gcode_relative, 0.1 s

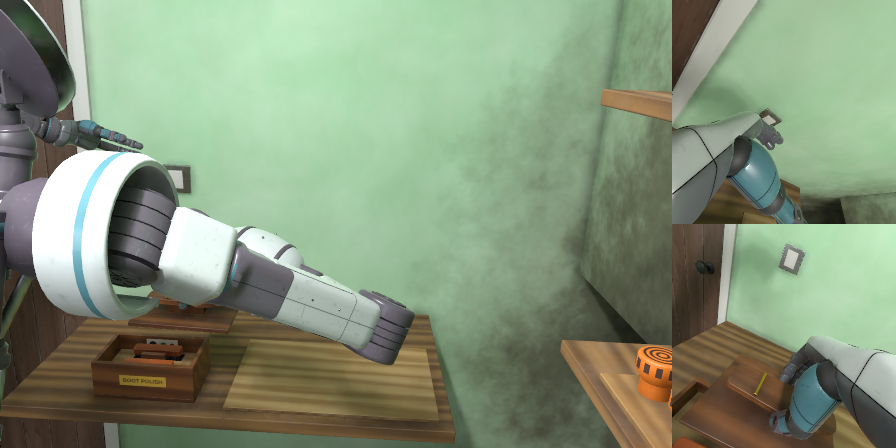R 554 -59 221, 6 18 -98, 99 11 8, 46, tips 21 23 153, 30 89 155, 6 91 155. L 708 157 557, 15 -97 -20, -91 -21 34, 119, tips 21 13 152, 30 -130 154, 6 -130 154. Camera -679 -621 811, 94 15 -29, 17 -98 3

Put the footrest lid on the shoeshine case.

T1 G91 G1 X-1.3 Y6.7 Z-5.3 A0.1 B0.2 C0.2 S31.4
T2 G91 G1 X0.1 Y0.0 Z0.0
